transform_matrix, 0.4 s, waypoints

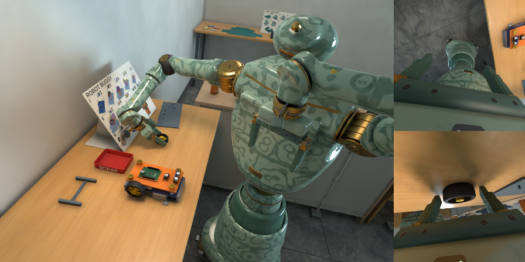R 247 -464 20, -64 26 -72, -38 -93 0, 81. L 333 102 349, 0 0 -100, 0 -100 0, 110. Base. Camera 817 278 728, -61 -55 -57, -71 70 9
right matrix: 0.667 -0.377 -0.642 0.247 -0.270 -0.926 0.263 -0.464 -0.694 -0.002 -0.720 0.020; gripper: 0.081
left matrix: 1.000 0.001 -0.001 0.333 0.001 -1.000 0.000 0.102 -0.001 0.000 -1.000 0.349; gripper: 0.110
base: 0.000 0.000 0.000

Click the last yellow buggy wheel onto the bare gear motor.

right matrix: 0.668 -0.377 -0.642 0.248 -0.269 -0.926 0.263 -0.465 -0.694 -0.003 -0.720 0.020; gripper: 0.053
left matrix: 1.000 0.001 -0.001 0.334 0.001 -1.000 0.000 0.102 -0.001 0.000 -1.000 0.349
